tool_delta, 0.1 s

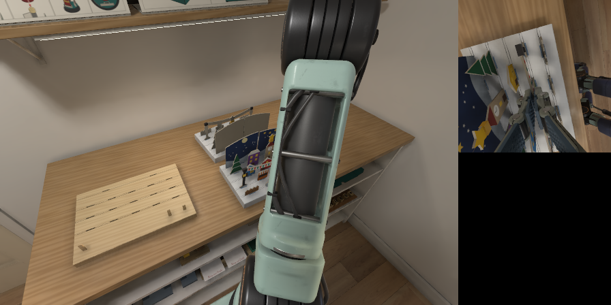R 206 526 551, -1 100 -1, 46 0 -89, 2. Base. Head -27 43. Camera 637, 0 68 73, 100 0 0

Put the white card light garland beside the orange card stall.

R500500501500502500498 E501500
